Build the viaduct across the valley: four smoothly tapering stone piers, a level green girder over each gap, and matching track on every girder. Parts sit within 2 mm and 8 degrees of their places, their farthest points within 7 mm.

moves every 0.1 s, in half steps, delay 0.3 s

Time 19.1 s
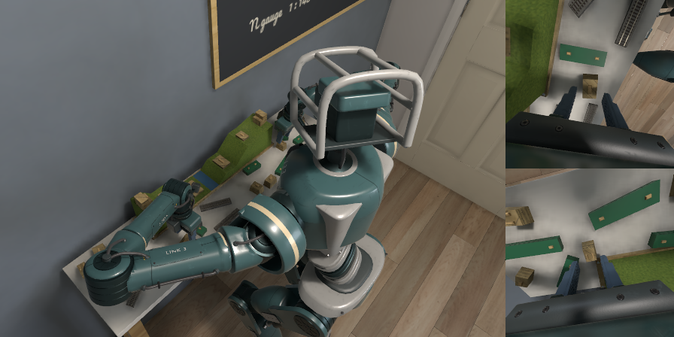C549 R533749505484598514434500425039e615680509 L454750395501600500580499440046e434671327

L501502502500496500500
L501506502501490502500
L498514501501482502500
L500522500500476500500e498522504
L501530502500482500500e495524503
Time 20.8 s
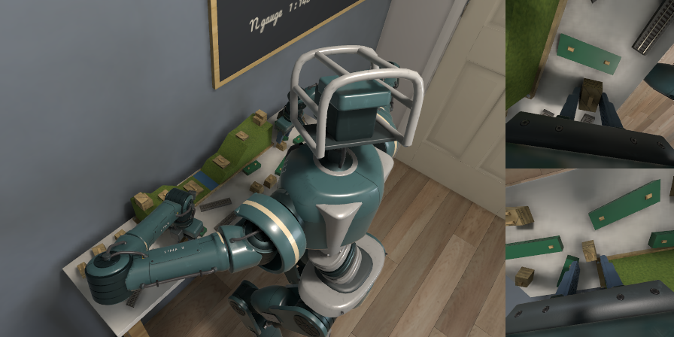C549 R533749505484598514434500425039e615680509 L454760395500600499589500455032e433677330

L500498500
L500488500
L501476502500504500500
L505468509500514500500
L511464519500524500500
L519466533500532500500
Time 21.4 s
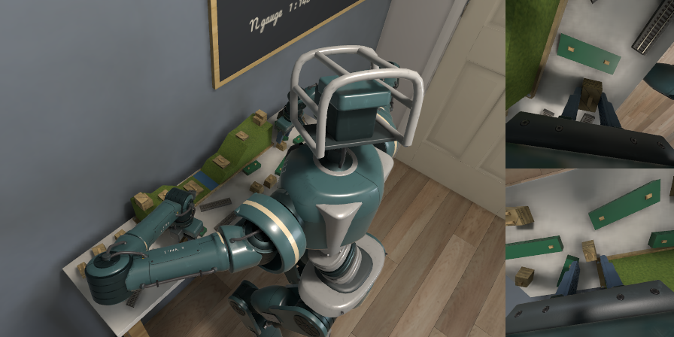C549 R533749505484598514434500425039e615680509 L454759395500600499589500455031e433676329

L525472543499536498500
L527478551500538500500
L526484554500538500500e491478572
L528488553500536500500
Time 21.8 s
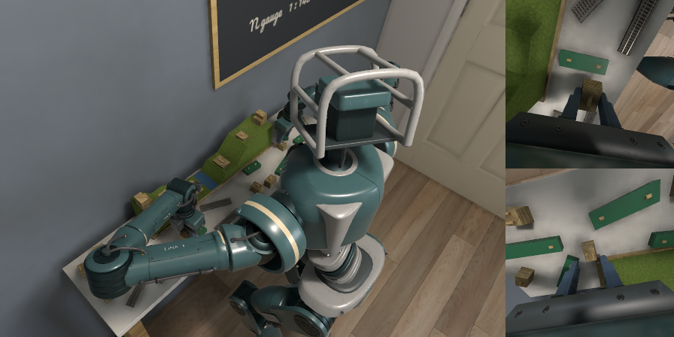C549 R533749505484598514434500425039e615680509 L456752399500600500580500440031e432673333

L529492555502536499500
L527494556502538499500
L525492555500538500500
L523492556500536500500
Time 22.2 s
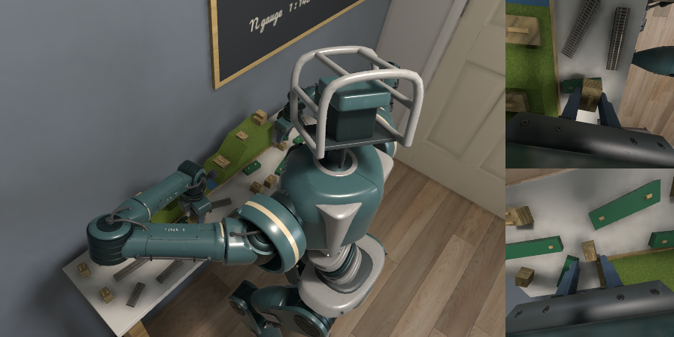C549 R533749505484598514434500425039e615680509 L462748411500600499560499420031e430669348

L522492559500536500500
L519494558500538500500
L518494559500538500500e513494559
L516494560502536499500e516494556
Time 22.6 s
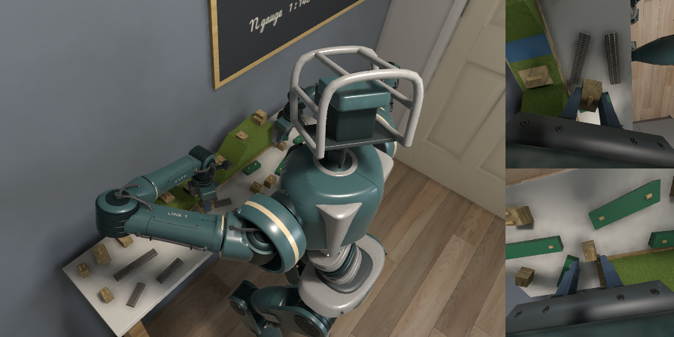C549 R533749505484598514434500425039e615680509 L468747423500600499535500406031e430668363

L513492562502536499500
L512492560500538500500
L509494560500538500500
L509494560500536500500
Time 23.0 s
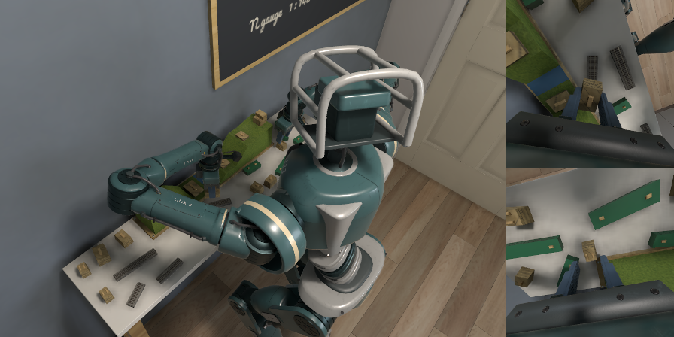C549 R533749505484598514434500425039e615680509 L472745438500600500504500400031e434667379

L507494561500536500500
L507494561500538500500
L507494561500538500500
L507494561503538501500
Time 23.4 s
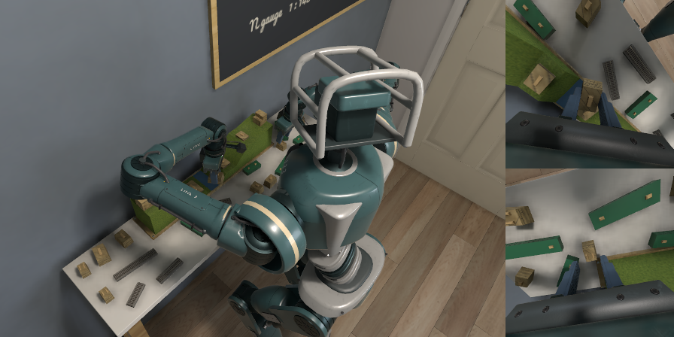C549 R533749505484598514434500425039e615680509 L474744452500600499475499403031e439669391

L507494561503536501500
L506498554500532500500
L504502546500528500500
L504508530500522500500
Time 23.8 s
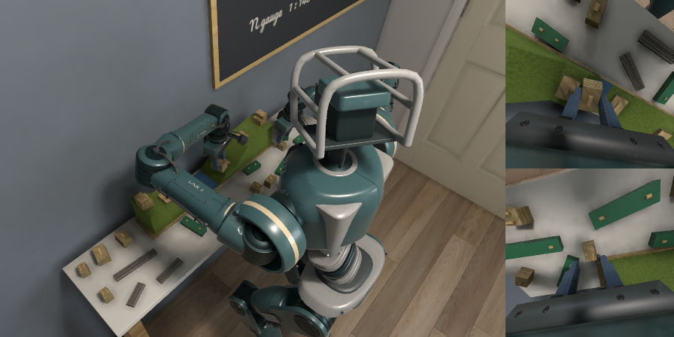C549 R533749505484598514434500425039e615680509 L476743464500600500451500413031e443671398

L502510515501514502500
hold
hold
L500500500
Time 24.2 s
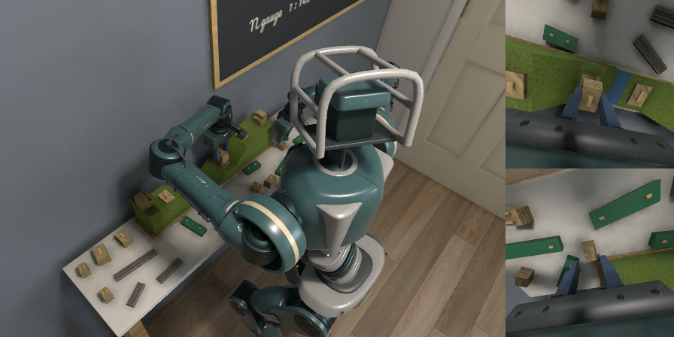C549 R533749505484598514434500425039e615680509 L477743474500600499433499426031e449674406

hold
L500502500
L500508500
L500516500501500497500
L500516500
L499514498500500500500
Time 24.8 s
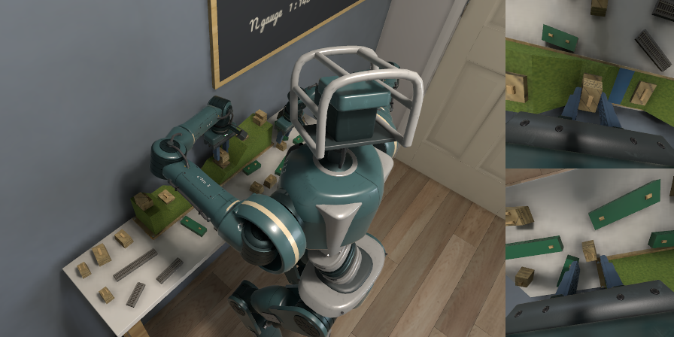C549 R533749505484598514434500425039e615680509 L477744474499600500432499427031e449674406

L499514498
L502514499
L500516500
L500520500
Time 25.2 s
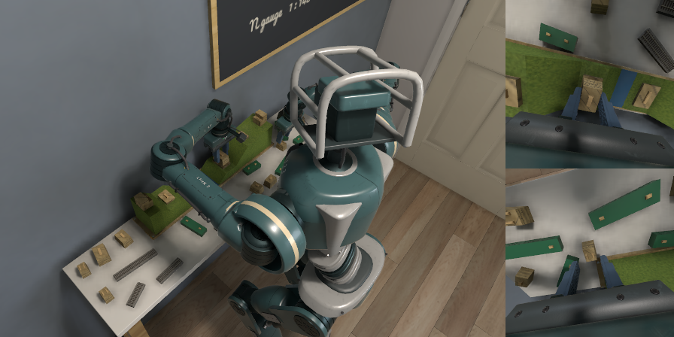C549 R533749505484598514434500425039e615680509 L477747474500600500432500427031e449676406

hold
L499518498
hold
hold
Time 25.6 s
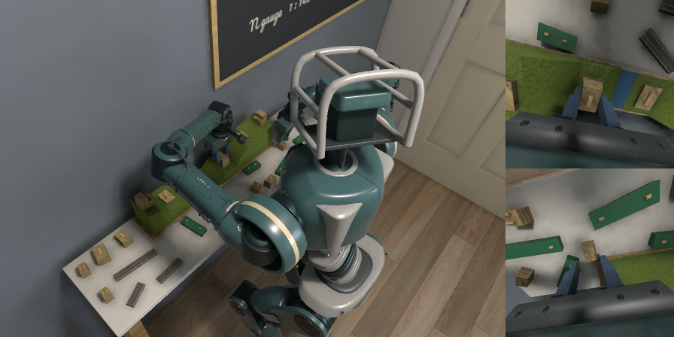C549 R533749505484598514434500425039e615680509 L477748474500600500432500427031e449676406

L500510500
L500502500500500500516
hold
hold
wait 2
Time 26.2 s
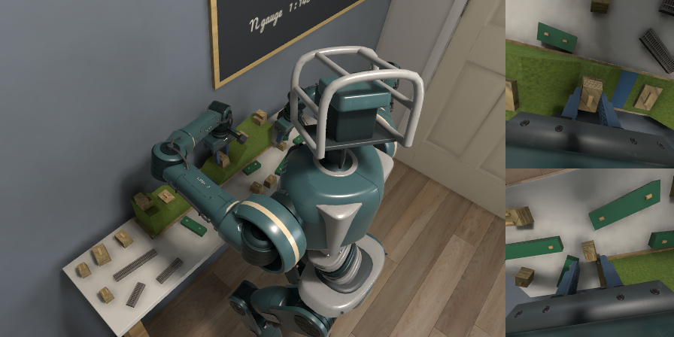C549 R533749505484598514434500425039e615680509 L477748474500600500432500427031e449676406

hold
L500496500
L500488500
L500478500500498500500
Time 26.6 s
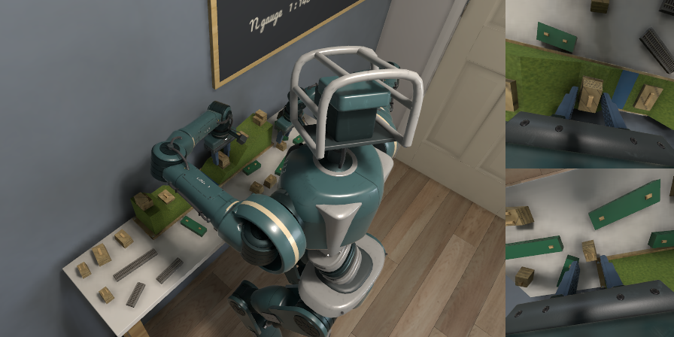C549 R533749505484598514434500425039e615680509 L477749474500600500432500427046e449676406

L503474498500486500500
L509474495500476500500
L516478488500468500500
L522484483500464500500e500476496
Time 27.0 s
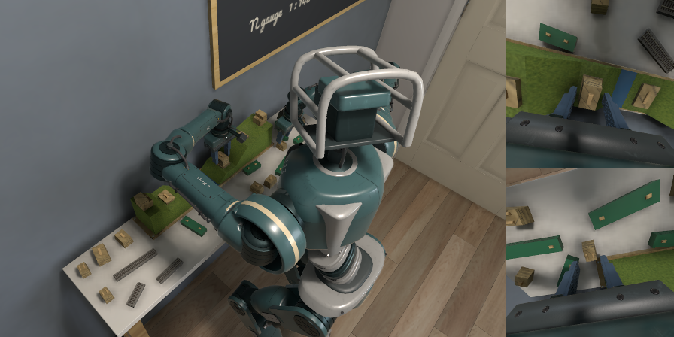C549 R533749505484598514434500425039e615680509 L477746474500600500433500426047e449675406

L526490481500462500500
L528494481499462498509
L527498480499464498500
L527500480500464500500
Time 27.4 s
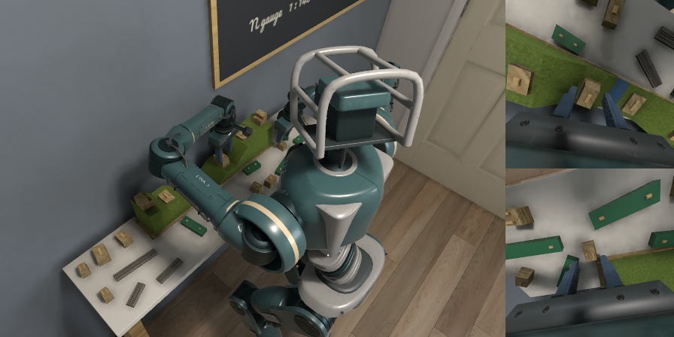C549 R533749505484598514434500425039e615680509 L481741471499600500454500411047e449670405

L527502480500462500500
L527504480500462500500
L527504480500462500500
L530504480500464500500
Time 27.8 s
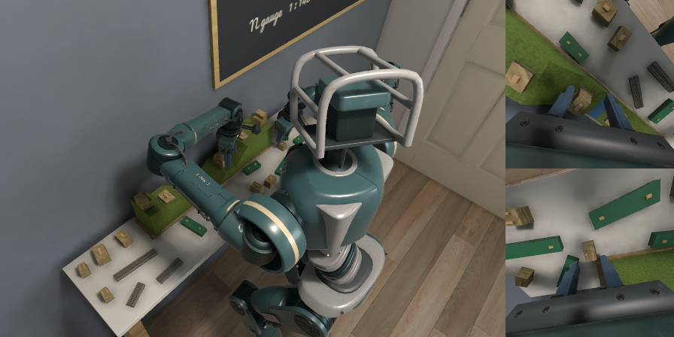C549 R533749505484598514434500425039e615680509 L487741467500600500481500402056e449668404

L530506480500464500500
L527506480500462500500
L527506480499462498500
L527506480499464498500
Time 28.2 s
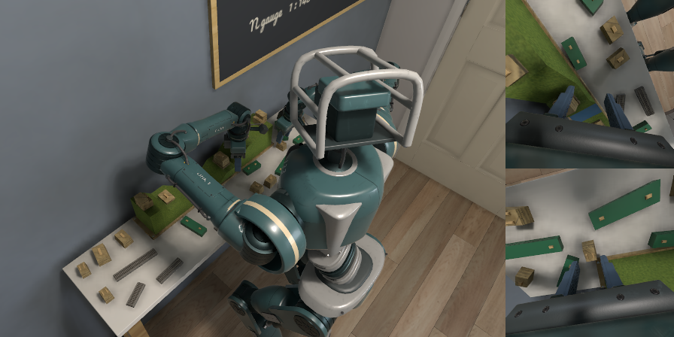C549 R533749505484598514434500425039e615680509 L494741462500600500509500400056e450666405

L528508481500464500500
L528508481500462500500
L527510480500462500500
L526514481500462500500
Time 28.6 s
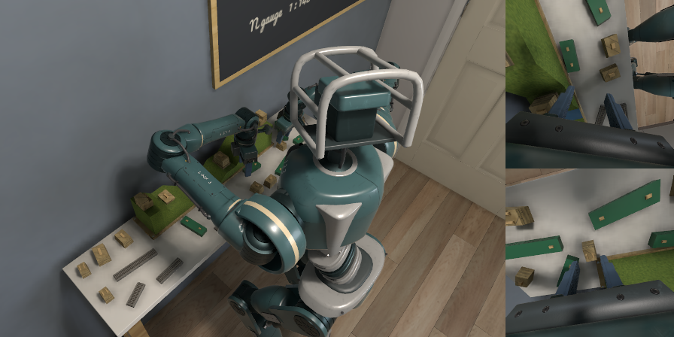C549 R533749505484598514434500425039e615680509 L499743458500600500534500406056e450666405

L525518483500462500500e510496510
L523520484500464500500e510498510
L516522488500466500500e507504508
L511524491499472498500e507506508
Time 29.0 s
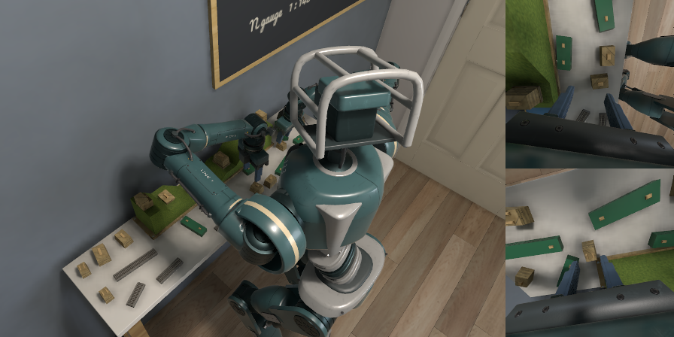C549 R533749505484598514434500425039e615680509 L505745454500600500559500420056e452665407

L506518494500480500500e503506505
L502510499500488500500e502506503
L500504500500494500500
hold
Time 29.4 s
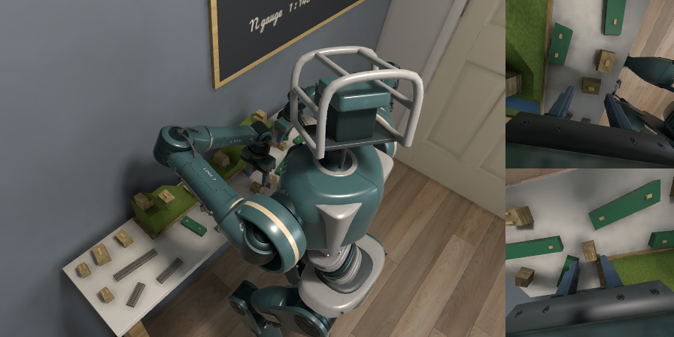C549 R533749505484598514434500425039e615680509 L509750451500600500578500437056e454665409

L500500500
hold
L500502500
L500510500
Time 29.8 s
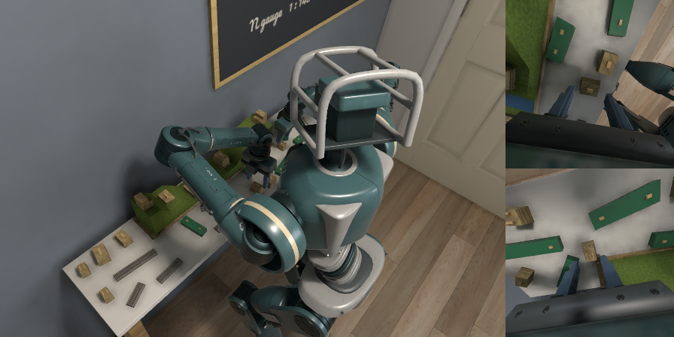C549 R533749505484598514434500425039e615680509 L509751451500600500581500442056e454666409

L498522501
L498534501
L500538500
L502530499
L500520500
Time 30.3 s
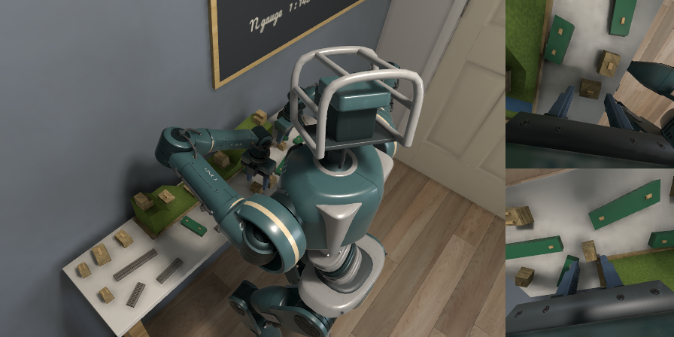C549 R533749505484598514434500425039e615680509 L509754451500600500581500442056e454667410

L500510500
hold
hold
L500500500500500500460
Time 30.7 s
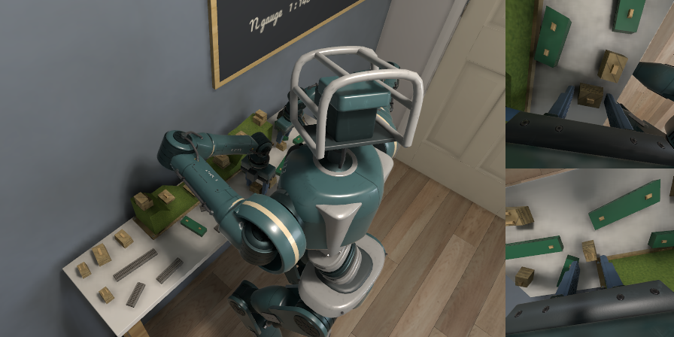C549 R533749505484598514434500425039e615680509 L509760451500600500581500442056e455671411

L500500500500500500460
L500500500500500500460
L500500500500500500460
L500500500500500500490
L500500500500500500490
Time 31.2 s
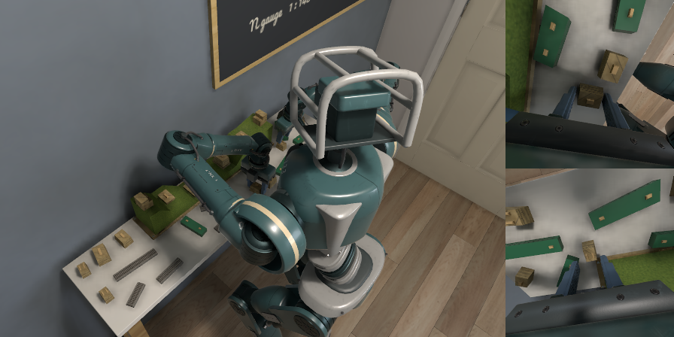C549 R533749505484598514434500425039e615680509 L509761451500600500581500441043e455672411

L500498500500500500490
L500486500
L495474499
L470466492
L442462483500502500500
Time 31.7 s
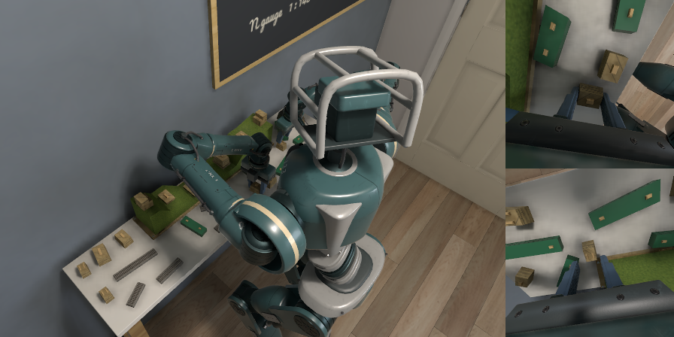C549 R533749505484598514434500425039e615680509 L509759451500600500581500441040e455671411

L419464475500504500500
L406468469499506498500
L399470468
L399472468498504501500e460478419
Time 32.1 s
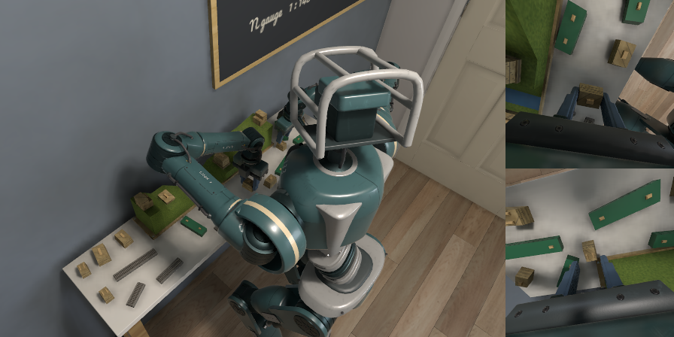C549 R533749505484598514434500425039e615680509 L500752448500600500580500441040e450667405

L401472469499506503500
L402470471
L400470470500504500500
L400472470500506500500
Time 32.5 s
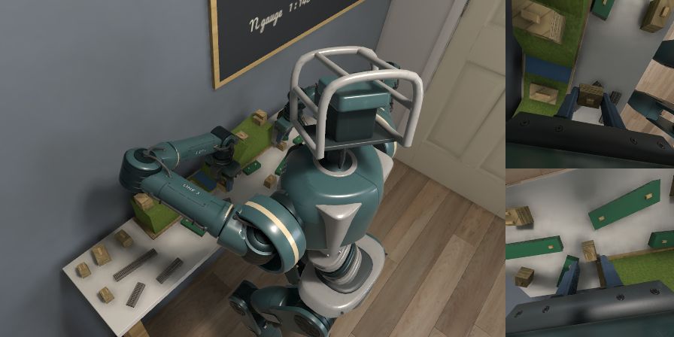C549 R533749505484598514434500425039e615680509 L478746441501600500578499438040e439663387

L400472470
L400472470498504501500
L408476472498504501500e495496452
L422486476500504500500
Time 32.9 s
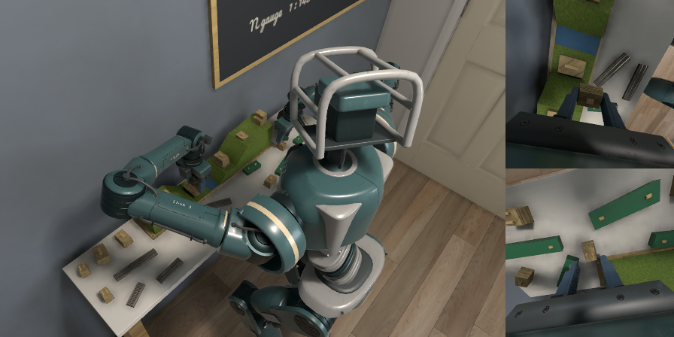C549 R533749505484598514434500425039e615680509 L453739434501600500576500435040e432662365

L447502484
L472512491498502501500
L489510497
hold
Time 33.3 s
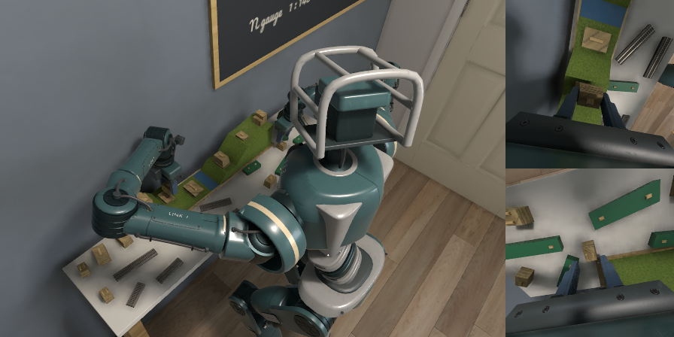C549 R533749505484598514434500425039e615680509 L437736429501600500574499433040e431662357

hold
hold
L502506499
L502514499501500502500
L500516500
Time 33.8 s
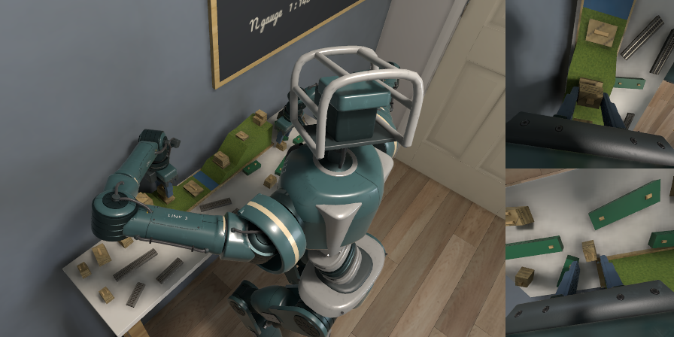C549 R533749505484598514434500425039e615680509 L435737428500600499574499432040e431663356

L501514502
L501514502
L500514500
L501516497
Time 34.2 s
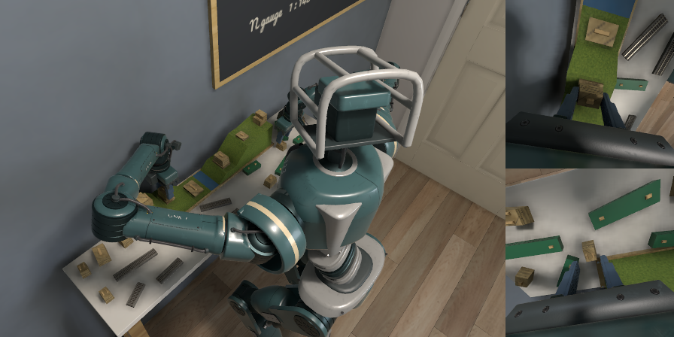C549 R533749505484598514434500425039e615680509 L435740428500600499574500432040e431664357

L501520497
hold
hold
R497512499498500501500 L502508499
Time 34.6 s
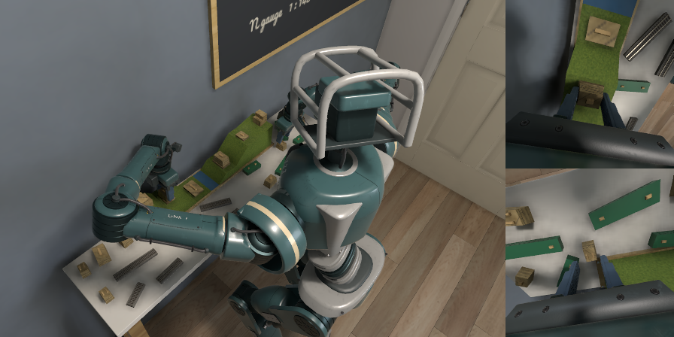C549 R533749505484598514434500425039e615680509 L435742428499600500574500432040e430665357

R497522499 L500502500499500498516
R498532501
R498538501 L500500500500500500500
R499530498
R500518500500500500461 L500496500
